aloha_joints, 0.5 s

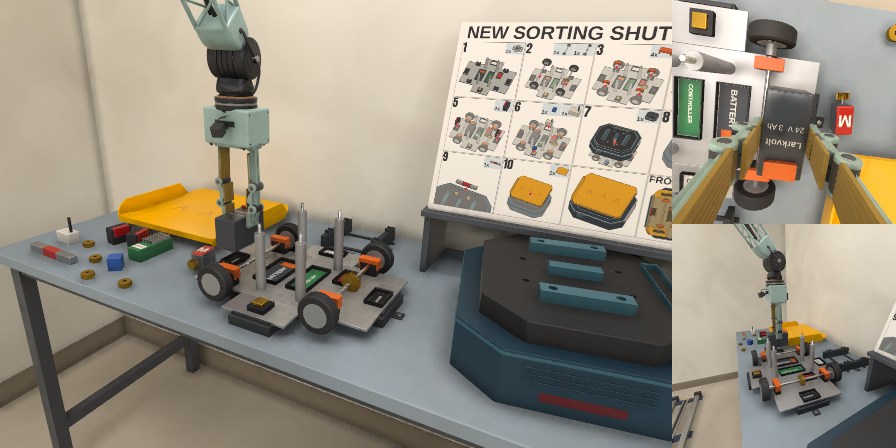R joints -11 47 94 1 40 10, 854 158 159, 0 1 -100, 1 100 1, 55. Torso joints 167. Base. Camera 52 -495 510, 84 42 -34, 46 -89 3
[-0.184, 0.813, 1.634, 0.019, 0.693, 0.178, 0.31, 0.167, 0.000, 0.000, 0.000]

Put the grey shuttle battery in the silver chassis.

[-0.073, 0.845, 1.642, 0.005, 0.657, 0.076, 0.24, 0.168, 0.000, 0.000, 0.000]
